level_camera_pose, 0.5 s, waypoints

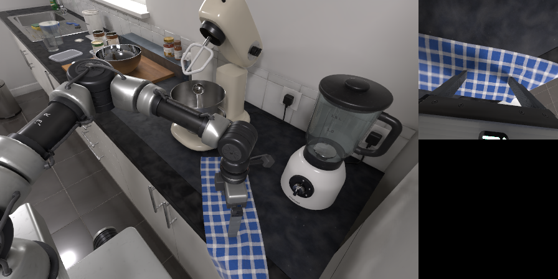R 66 597 360, 0 100 0, 9 0 -100, 124. Camera 1521, 1 66 75, 100 -1 0
R516649340500600500509500400124

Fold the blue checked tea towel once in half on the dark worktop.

R516650339499600500542500409124
